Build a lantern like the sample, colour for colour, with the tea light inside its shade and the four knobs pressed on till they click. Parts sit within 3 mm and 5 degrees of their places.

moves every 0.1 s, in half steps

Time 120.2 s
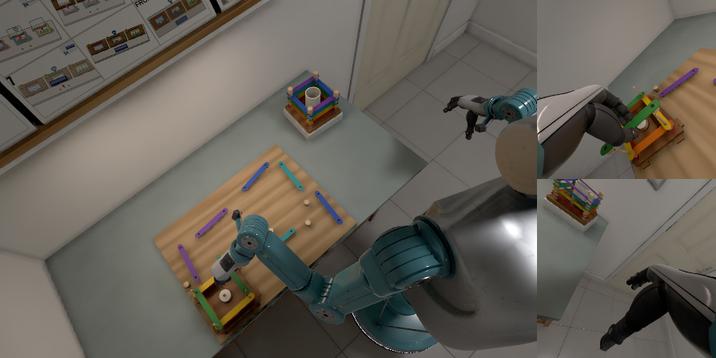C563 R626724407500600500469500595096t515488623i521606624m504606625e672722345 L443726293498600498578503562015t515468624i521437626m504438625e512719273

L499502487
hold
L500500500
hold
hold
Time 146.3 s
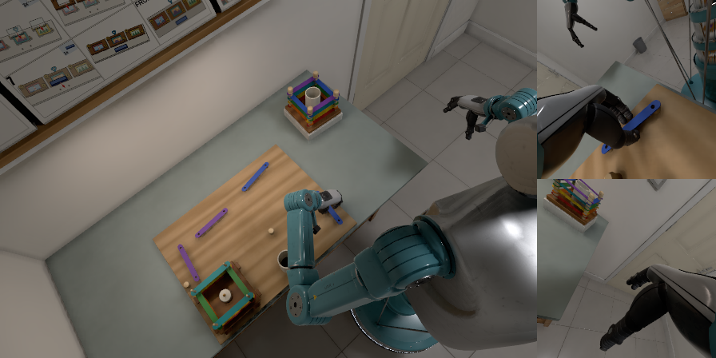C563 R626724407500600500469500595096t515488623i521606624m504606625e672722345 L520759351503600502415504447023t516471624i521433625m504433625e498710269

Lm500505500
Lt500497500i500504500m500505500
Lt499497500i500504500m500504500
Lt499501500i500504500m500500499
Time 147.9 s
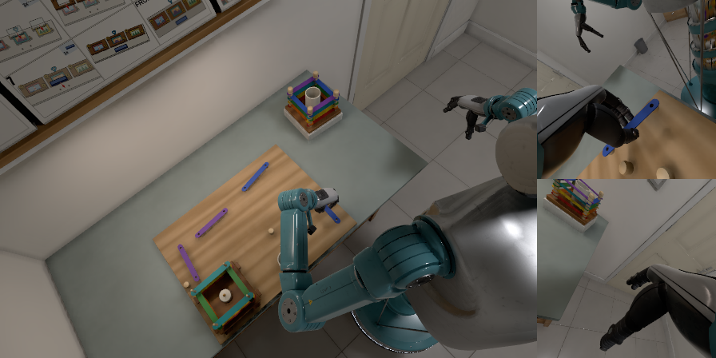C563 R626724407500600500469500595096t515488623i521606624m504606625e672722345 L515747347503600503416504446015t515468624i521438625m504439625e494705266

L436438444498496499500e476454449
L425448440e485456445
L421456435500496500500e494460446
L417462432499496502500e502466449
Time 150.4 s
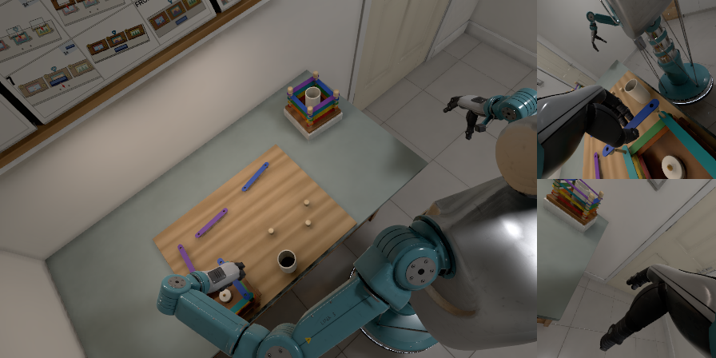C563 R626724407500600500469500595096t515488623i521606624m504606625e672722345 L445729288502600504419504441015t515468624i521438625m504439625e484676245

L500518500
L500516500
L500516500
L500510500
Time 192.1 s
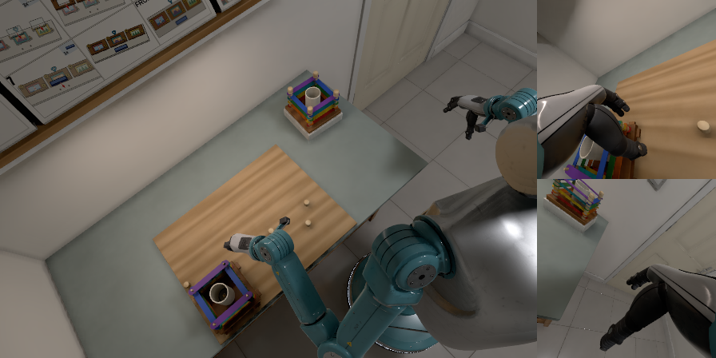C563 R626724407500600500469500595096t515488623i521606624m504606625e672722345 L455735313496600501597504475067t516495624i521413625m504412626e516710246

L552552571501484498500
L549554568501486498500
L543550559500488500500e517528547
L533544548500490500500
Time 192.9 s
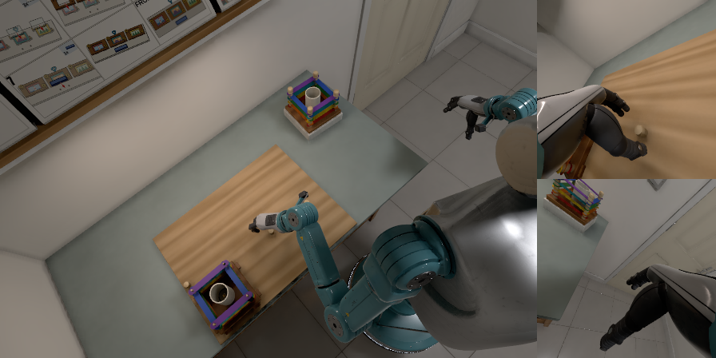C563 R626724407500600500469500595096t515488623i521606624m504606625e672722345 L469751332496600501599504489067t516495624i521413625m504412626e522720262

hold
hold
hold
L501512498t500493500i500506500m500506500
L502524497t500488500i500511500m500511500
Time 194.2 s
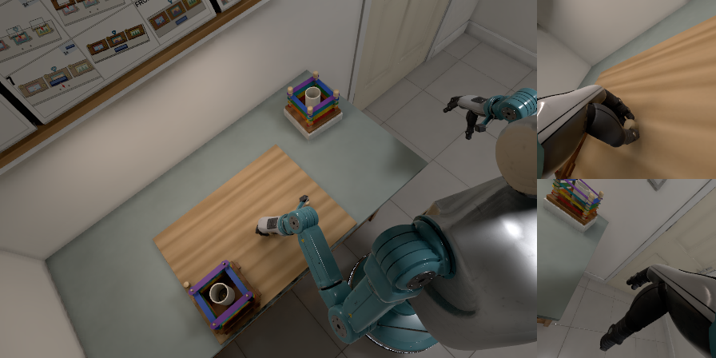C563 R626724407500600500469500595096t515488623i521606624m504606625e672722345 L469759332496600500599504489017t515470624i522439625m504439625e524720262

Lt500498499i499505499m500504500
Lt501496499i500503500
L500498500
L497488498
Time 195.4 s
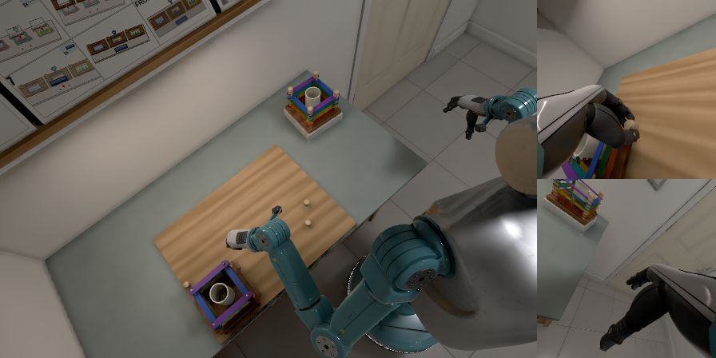C563 R626724407500600500469500595096t515488623i521606624m504606625e672722345 L448735314496600501599504490015t515470624i522440626m504441626e512712253

L434444441
L439452447t499497500
L449462457
L463480469
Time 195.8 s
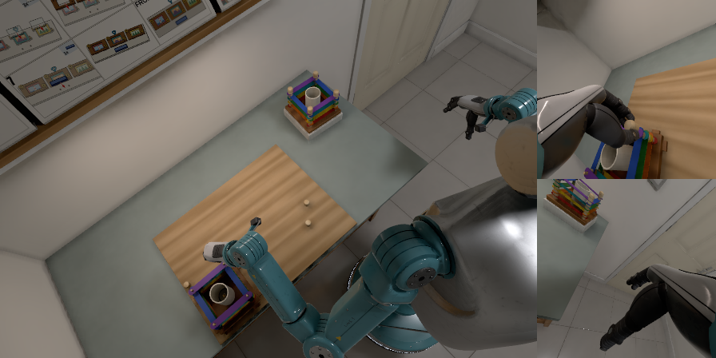C563 R626724407500600500469500595096t515488623i521606624m504606625e672722345 L436725304497600501599504490015t515471624i521440626m504441626e507707249

L476494478
hold
L497500498
hold
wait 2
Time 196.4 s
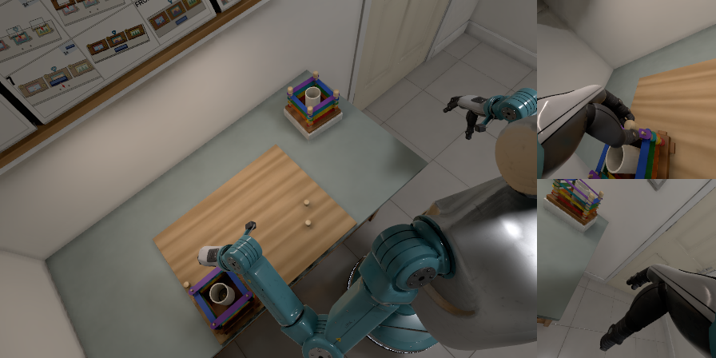C563 R626724407500600500469500595096t515488623i521606624m504606625e672722345 L434725301496600501599504490015t515471625i521440626m504441626e506706249

L502516501494500501500
L503532502490500501500e499496497
L502530501
L500518500
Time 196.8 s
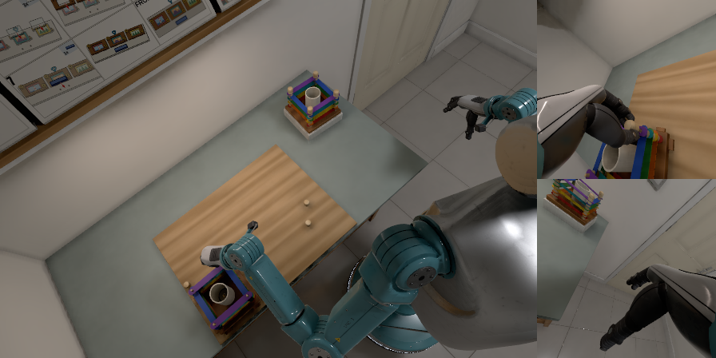C563 R626724407500600500469500595096t515488623i521606624m504606625e672722345 L434730302496600496599504490015t515471625i521440626m504441626e506706248

L500512500
L500510500
L500510500
L500510500
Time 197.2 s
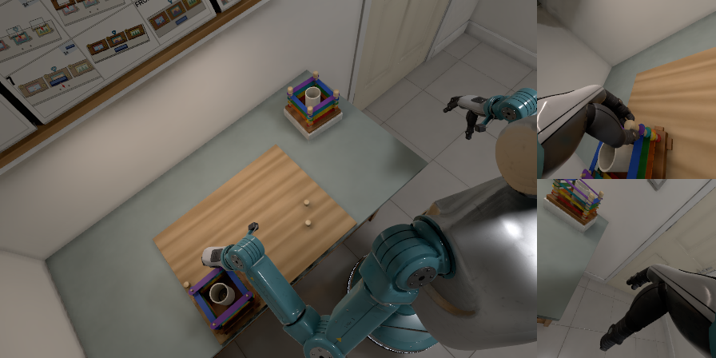C563 R626724407500600500469500595096t515488623i521606624m504606625e672722345 L434732302496600496599504490015t515471625i521440626m504441626e507706248

hold
hold
hold
L500500500498500499500t501498499i500501499
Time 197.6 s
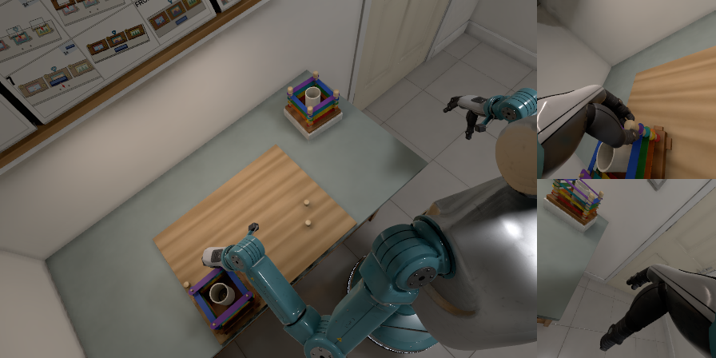C563 R626724407500600500469500595096t515488623i521606624m504606625e672722345 L434733302496600496599504490015t515471625i521440626m504441626e508707248

Lt501500500i500501500m500501500
Lt500501500i500499500m500499500
Lt499502500i500498500m500498500
Lt499502500i500497500m500497500
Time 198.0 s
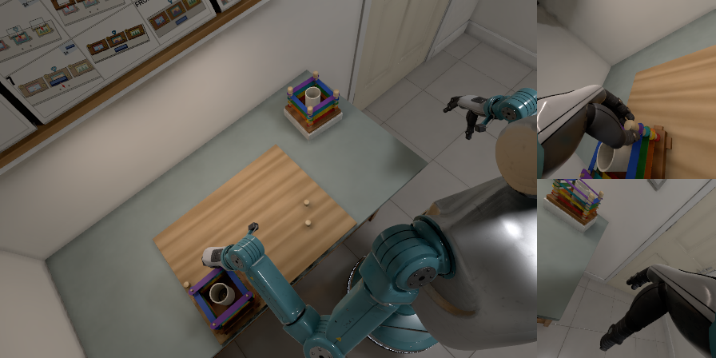C563 R626724407500600500469500595096t515488623i521606624m504606625e672722345 L434733302496600495599503490018t515473625i522438626m504440626e507706248

Lt500503500i500497500m500496500
Li500495500m500493500
Lt501500500m500495500
hold
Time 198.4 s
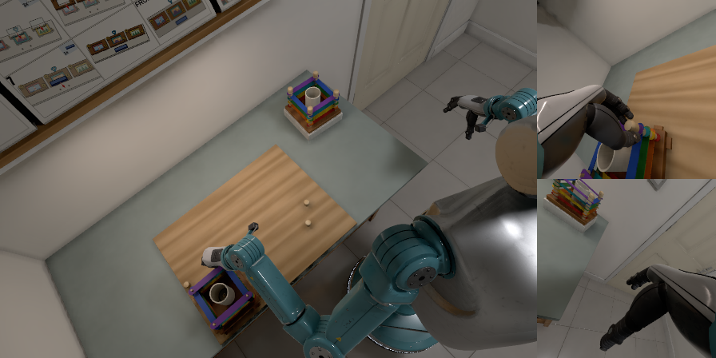C563 R626724407500600500469500595096t515488623i521606624m504606625e672722345 L434733302496600495599503490026t515474625i522433626m504433626e507706248

hold
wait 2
L500494500503500499500
L501488498507500500500
L502488497507500500500
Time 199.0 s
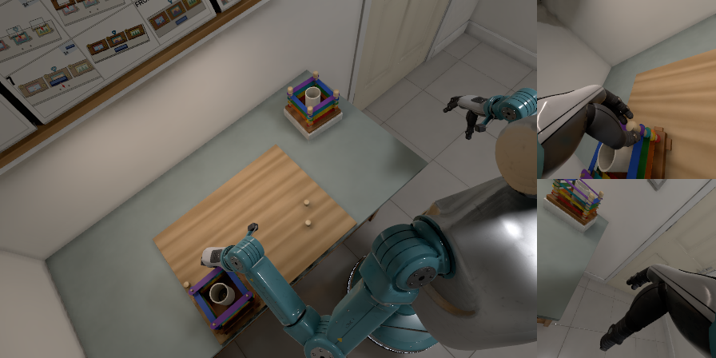C563 R626724407500600500469500595096t515488623i521606624m504606625e672722345 L434731301496600499599503490026t515474625i522433626m504433626e507707248

L501494498504500500500
hold
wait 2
Lt500494500i499506500m500506500
hold
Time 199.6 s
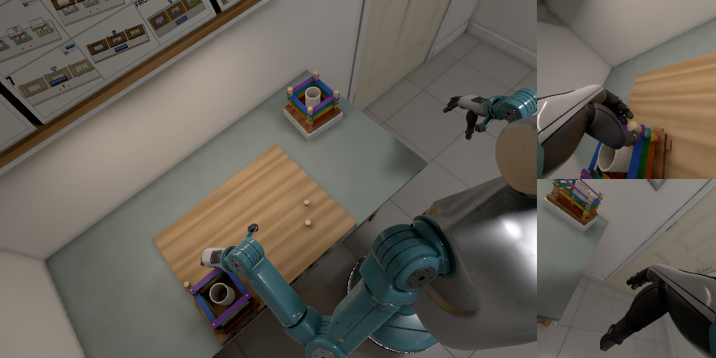C563 R626724407500600500469500595096t515488623i521606624m504606625e672722345 L435731301496600500599504490023t515472625i521434626m504435626e508707248

Lt500494500i500506500m500506500
Lt500495500i500506500m500505500
Lt500497499i500503499m500501499
Lt501492497i500506497m500502498
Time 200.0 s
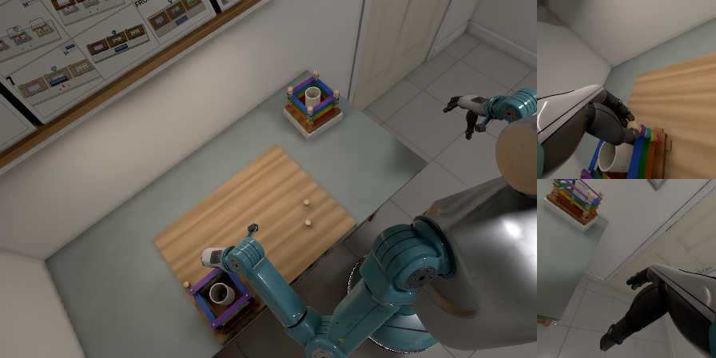C563 R626724407500600500469500595096t515488623i521606624m504606625e672722345 L435731301496600500599504490014t515469625i521439626m504441626e508707248

Lt501487495i499508496m500503498
Lt501487496
L500502500
L500504500i500507498m501504499
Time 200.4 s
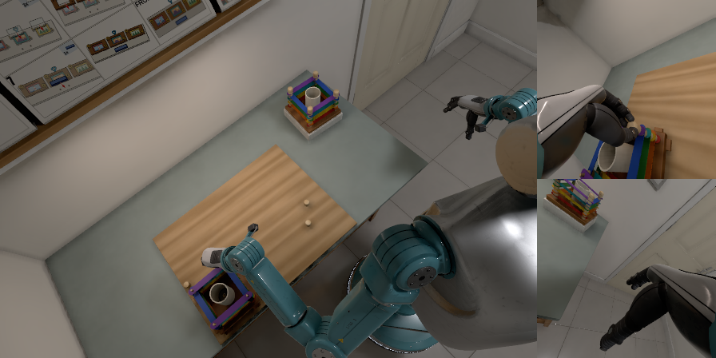C563 R626724407500600500469500595096t515488623i521606624m504606625e672722345 L435731302496600500599504490011t515466624i521441625m504441625e508707248

L500506500
L500508500
L498510499
hold
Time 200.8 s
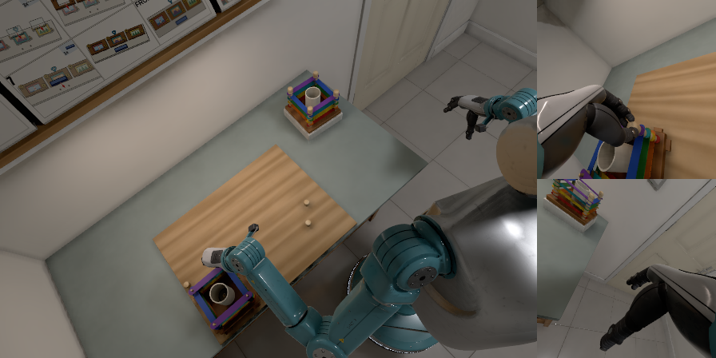C563 R627724407500600500469500595096t515488623i521606624m504606625e672722345 L435731302496600500599504490011t516467624i521441625m505441625e508707248

hold
L498490499t500494498i500503499m500502499
L495472497499498497500t500499500i500500501m500501500
L470462490500490500500t500501500i500499500m500499500
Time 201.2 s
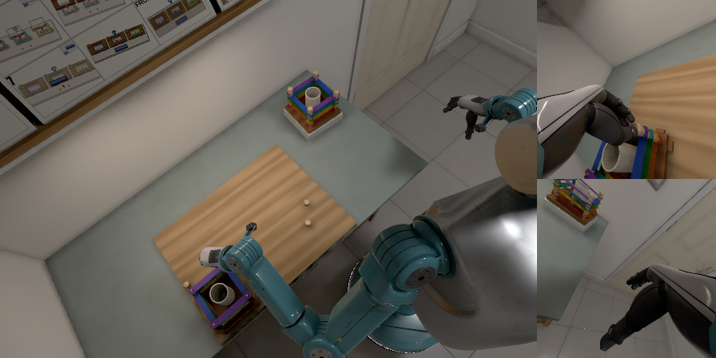C563 R626724407500600500469500595096t515488623i521606624m504606625e672722345 L434727301497600500600503491007t516464623i521442625m505442625e507706248

L445470481500484500500t500507501i500494500m500493500
L421494475500478500500t500512501i500489500m500488500
L409520472500472500500t500515500i500485500m500485500
L408538469500472500500t500511500e462484530
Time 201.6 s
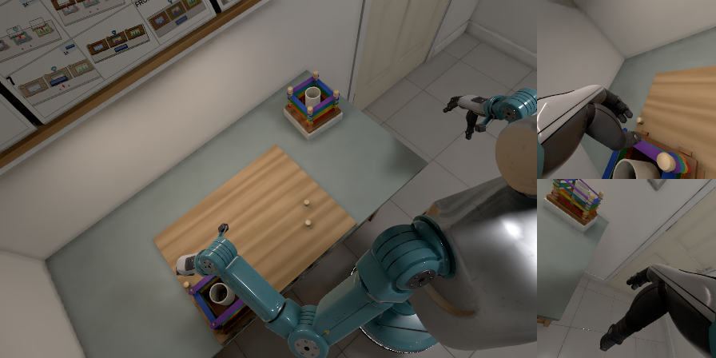C563 R626724407500600500469500595096t515488623i521606624m504606625e672722345 L416728296498600500600502509035t516478624i521429625m504428625e498703254

L410548470501472503500i500494500e463484531
L416558472501474503500
L424564474499476502500
L450570485499486502500
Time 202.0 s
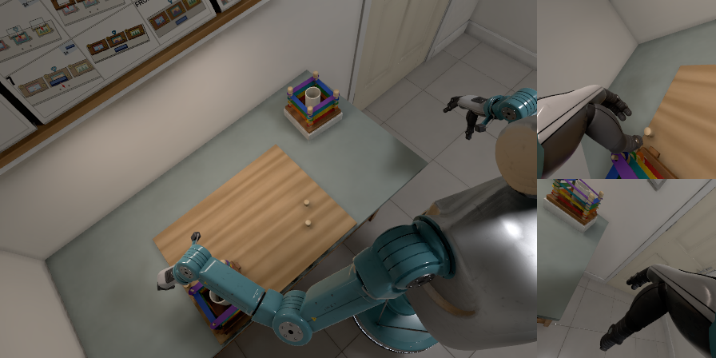C563 R626724407500600500469500595096t515488623i521606624m504606625e672722345 L399740290498600499596502527042t515482624i521425625m504425625e490699262

L480570494501494503500
L496558500
L500540500
L502522501
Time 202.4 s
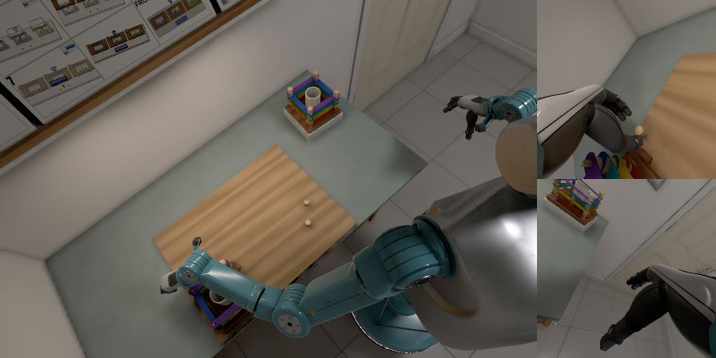C563 R626724407500600500469500595096t515488623i521606624m504606625e672722345 L398751289497600499596503528042t515482624i521425625m504425625e490701266

hold
hold
L500500500
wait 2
L500510500t500494500i500504500m500505500
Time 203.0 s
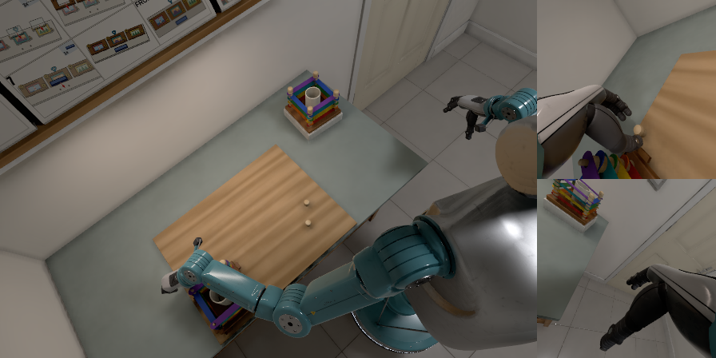C563 R626724407500600500469500595096t515488623i521606624m504606625e672722345 L398752289497600499596503528042t515482624i521425625m504425625e490702266

L502522501497500501500t500489500i500510500m500511500
L502528501t500488500i500511500m500512500
L500528500t500490500i500511500m500510500
L500520500t500498500i500501500m500501500
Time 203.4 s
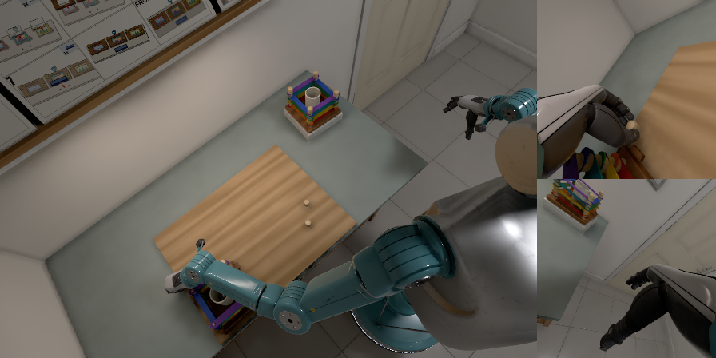C563 R626724407500600500469500595096t515488623i521606624m504606625e672722345 L398757289497600498596504528016t516469624i522438625m504438625e490703268

L500512500i500501500m500501500
L501508498t500500499i500501500m500501500
Lt500497499i499504499
L500500500
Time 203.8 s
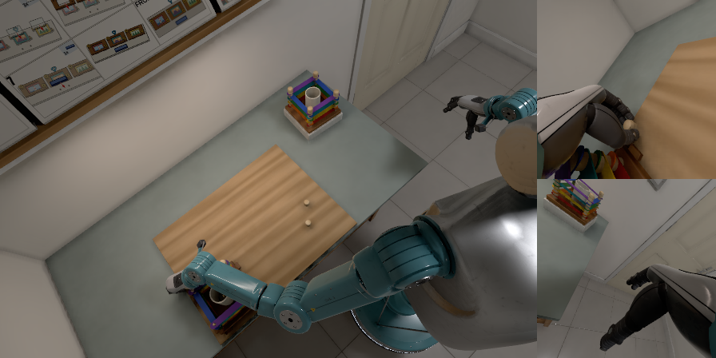C563 R626724407500600500469500595096t515488623i521606624m504606625e672722345 L398759289497600498596504528016t515470624i521438625m504438625e491703268

hold
Li500501500m500501499
hold
L500498500
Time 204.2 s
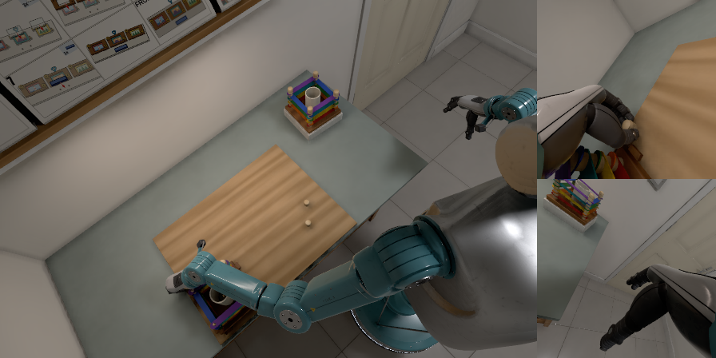C563 R626724407500600500469500595096t515488623i521606624m504606625e672722345 L398759289497600498596504528015t516469624i521439625m504438625e491703268

L500486500
L500472500
L500452500
L501434498
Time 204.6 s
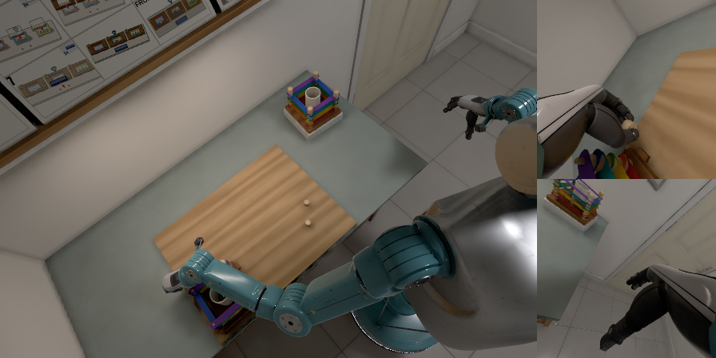C563 R626724407500600500469500595096t515488623i521606624m504606625e672722345 L398751289496600498596504528015t516469624i521439625m504438625e490702266

L508418495502500501500
L515412491e499484464
L527414484
L537420479
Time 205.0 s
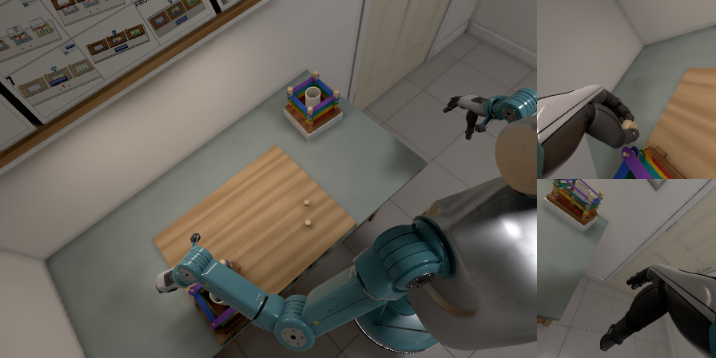C563 R626724407500600500469500595096t515488623i521606624m504606625e672722345 L403732287495600499596505528015t516469624i521439625m504438625e491699259

L543436478
L541456477t499498500
L530482483
L518500490
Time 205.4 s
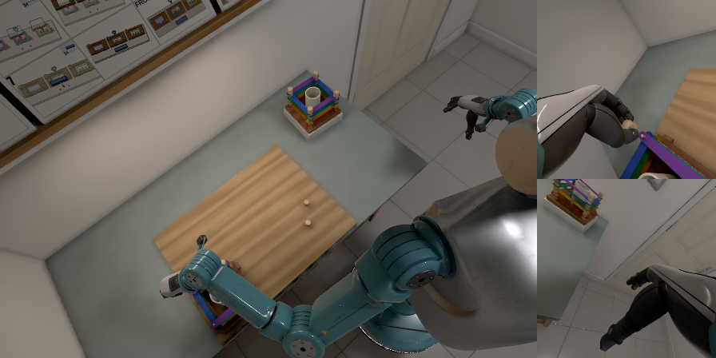C563 R626724407500600500469500595096t515488623i521606624m504606625e672722345 L410724283496600499596504528015t515469624i521439625m504438625e495700254

L508506495i500501500m500502500
L502502497
hold
Lt500497500i500502500
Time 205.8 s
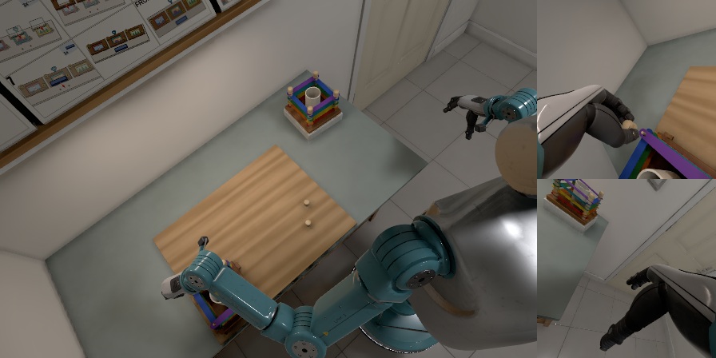C563 R626724407500600500469500595096t515488623i521606624m504606625e672722345 L411725282496600499596504528015t515469624i521439625m504439625e496701253

hold
hold
Lt501496499i500502500m500503500
hold
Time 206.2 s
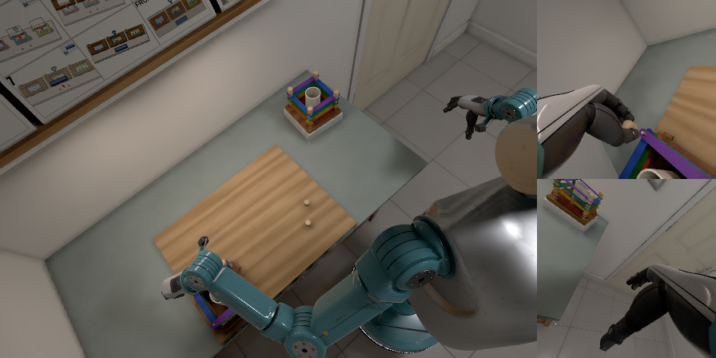C563 R626724407500600500469500595096t515488623i521606624m504606625e672722345 L411725282496600499596504528014t515468625i521440626m504439626e496701253

L500504500
L502518504
L503532507
L501530506t499497499i500502499
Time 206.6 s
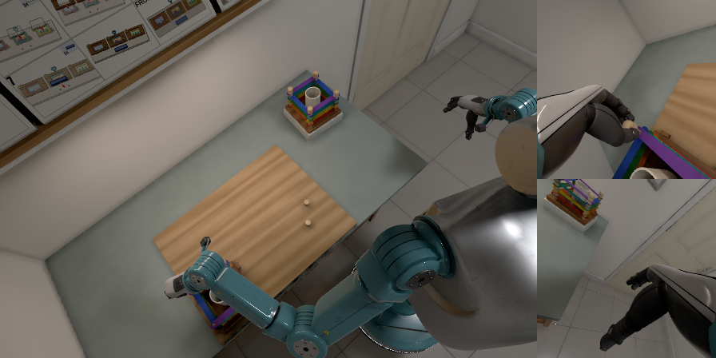C563 R626724407500600500469500595096t515488623i521606624m504606625e672722345 L411729283496600499596504528014t516468624i521440626m504439626e497702254

L501520503
L500514500
L501512498t500496499
L500510500
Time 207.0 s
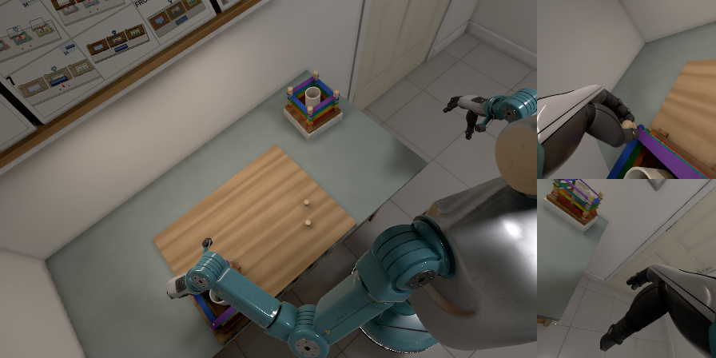C563 R626724407500600500469500595096t515488623i521606624m504606625e672722345 L411732283496600499596504528013t515468624i521441625m504440626e498703254

L500510500t500496499m500503499
hold
hold
hold
Lt500498500i500501500m500501500
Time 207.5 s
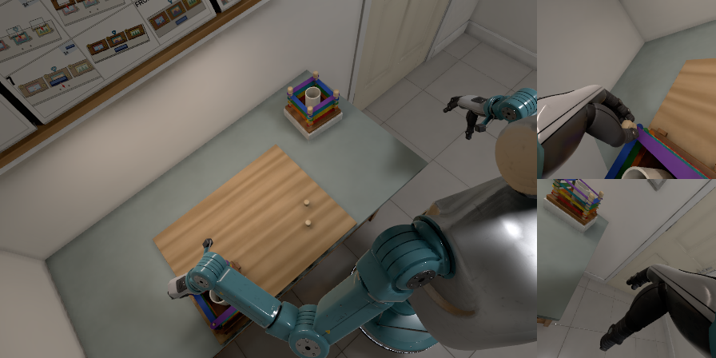C563 R626724407500600500469500595096t515488623i521606624m504606625e672722345 L411733283496600499596504528013t515468624i521441625m504440626e498704254

Lt500501500i500501500m501500500
Li500499500m500499500
Lt500502500i500498500m500498500
Lt500502500i500497500m500498500
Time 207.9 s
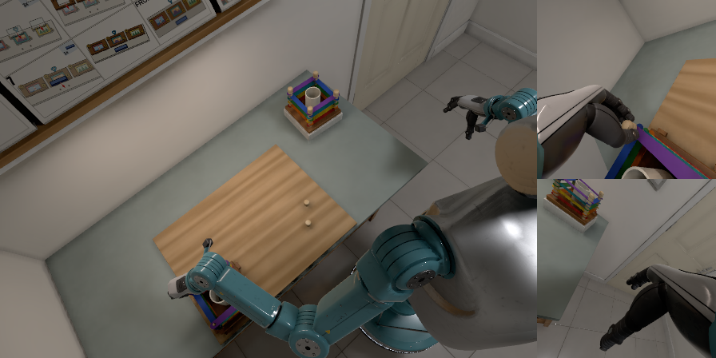C563 R626724407500600500469500595096t515488623i521606624m504606625e672722345 L411733283496600499596504528016t515470624i521439625m504438626e498704254

Lt500503500i500496500m500497500
Lt500503500i500495500m500495499
Li500496500
Li500497500
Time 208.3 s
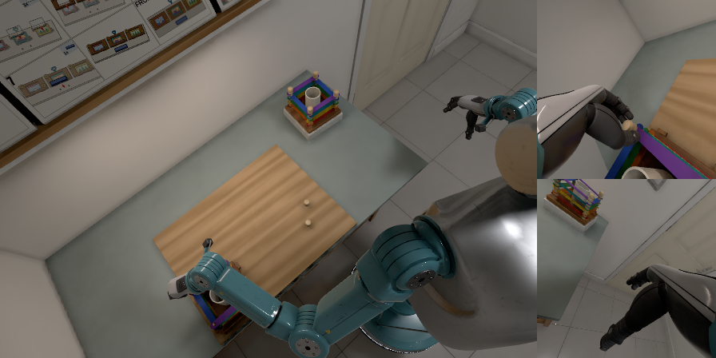C563 R626724407500600500469500595096t515488623i521606624m504606625e672722345 L411733283496600499596504528025t515473624i521434625m504433625e498704254

hold
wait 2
L501494498
L502484497
L502482497
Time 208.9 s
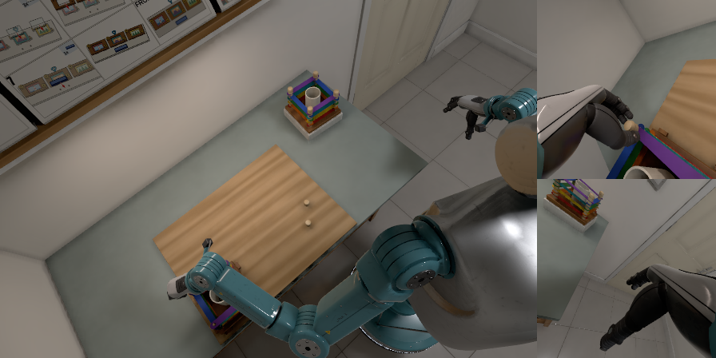C563 R626724407500600500469500595096t515488623i521606624m504606625e672722345 L411732283496600499596504528025t515473624i521433625m504433625e498703254

hold
hold
hold
Lt500495500i500505500m500505500
hold
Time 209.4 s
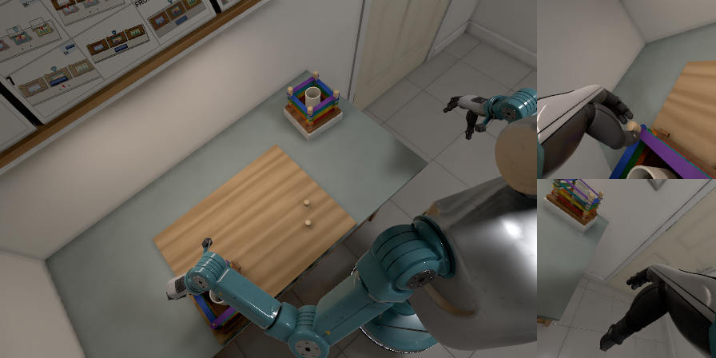C563 R626724407500600500469500595096t515488623i521606624m504606625e672722345 L412731283496600499596504528023t515472624i521434625m504434625e498703254

Lt500495500i500505500m500505500
Lt500496500i500505500m500505500
Lt500496500i500505500m500505500
Lt500498499i500501499m500500499
